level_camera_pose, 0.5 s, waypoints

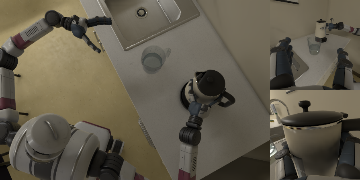R 327 944 208, 39 6 92, 92 -7 -39, 122, tips 0 -74 144, 23 64 147, 0 66 147, -23 69 148. L -150 908 451, 95 8 -31, -31 8 -95, 126, tips 0 76 145, 23 -74 146, 0 -74 147, -23 -74 147. Camera 1135, 0 98 21, 100 0 0
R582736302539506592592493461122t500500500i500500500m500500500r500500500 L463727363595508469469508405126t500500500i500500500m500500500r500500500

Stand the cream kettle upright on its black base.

R584740298541506591591497459107t500534507i500481503m500480503r500484504 L462727363
